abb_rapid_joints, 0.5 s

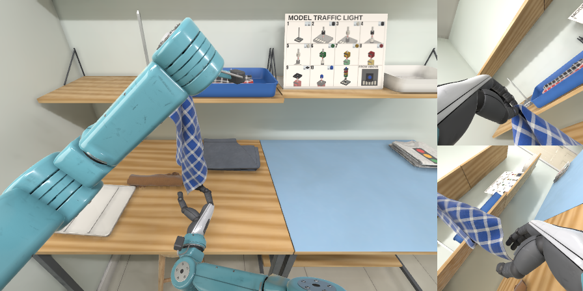R joints 45 -10 -89 49 118 77 33, 564 91 970, 80 56 21, 57 -82 0, 42, tips 15 18 124, 21 75 125, 4 75 125. L joints 81 5 -48 98 -13 -106 50, 606 96 1313, 64 24 -73, -68 -25 -69, 0, tips 15 -41 123, 21 -54 125, 4 -56 124. Torso joints 358. Base. Head 0 34. Camera 140 0 1433, 83 0 -56, 0 -100 0
T_ROB_R: MoveAbsJ [45.5,-10.4,-88.7,49.5,117.6,76.5,32.6], vmax, fine, tool0;
T_ROB_R: g_MoveTo 42.0;
T_ROB_R: Set_thumb [15.1,18.3,124.3];
T_ROB_R: Set_index [21.3,75.2,125.3];
T_ROB_R: Set_middle [4.2,75.3,125.1];
T_ROB_L: MoveAbsJ [81.5,5.2,-48.4,97.5,-12.6,-106.4,50.1], vmax, fine, tool0;
T_ROB_L: g_MoveTo 0.0;
T_ROB_L: Set_thumb [15.3,-40.8,123.1];
T_ROB_L: Set_index [21.3,-54.3,124.9];
T_ROB_L: Set_middle [4.4,-55.9,124.0];
Set_torso [358.5];
Set_base [0.0,0.0,0.0];
Set_head [0.0,34.4];

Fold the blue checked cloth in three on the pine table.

T_ROB_R: MoveAbsJ [45.9,-11.6,-88.3,47.4,117.6,75.7,33.0], vmax, fine, tool0;
T_ROB_R: g_MoveTo 38.6;
T_ROB_R: Set_thumb [15.2,21.0,124.3];
T_ROB_R: Set_index [21.3,73.5,125.3];
T_ROB_R: Set_middle [4.2,74.3,125.1];
T_ROB_L: Set_thumb [16.3,-47.1,121.0];
T_ROB_L: Set_index [20.5,-49.0,122.8];
T_ROB_L: Set_middle [4.5,-55.6,124.2];
Set_base [-0.1,0.0,0.0];
Set_head [0.2,34.4];
